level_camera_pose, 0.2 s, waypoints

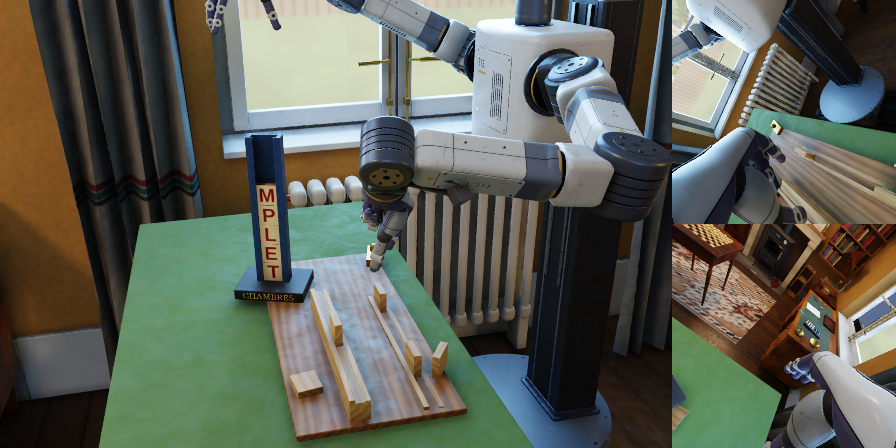R -177 138 1301, 0 100 0, -98 0 -21, 96, tips 15 -12 123, 21 106 124, 4 106 125, -13 107 122, -28 104 102. L 59 433 901, -25 96 10, -35 1 -94, 39, tips 15 -10 125, 15 -84 126, 6 -43 74, -10 -40 66, -21 -39 60. Camera 607, -1 39 92, 100 3 0
R456534575500600500402500479096t500500500i500500500m500500500r500500500l500500500 L515608475475596510465501406039t500500500i500500500m500500500r500500500l500500500

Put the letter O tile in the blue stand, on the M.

L523618467476597510462500407039m500500499r500500498l501500499
